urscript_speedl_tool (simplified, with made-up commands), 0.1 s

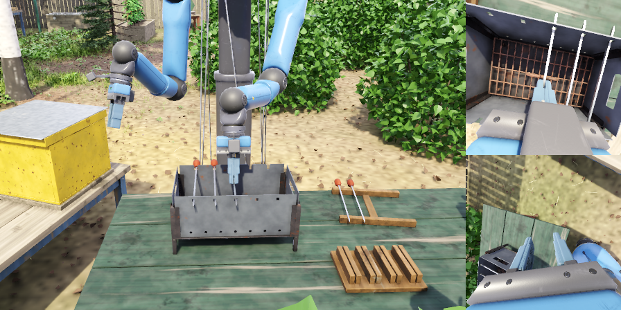R -370 410 1190, -16 92 -36, -46 25 85, 40. L 6 518 1025, 1 94 -34, -100 0 -5, 3. Base. Camera 687, 0 40 92, 100 -1 0

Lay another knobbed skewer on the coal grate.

right: speedl(in_tool([0.000, 0.000, 0.000, 0.00, 0.00, 0.00]), a=5)
right: rq_move(146)
left: speedl(in_tool([0.000, 0.000, 0.000, 0.00, 0.00, 0.00]), a=5)
left: rq_move(190)
set_base([0.000, 0.000, 0.00])
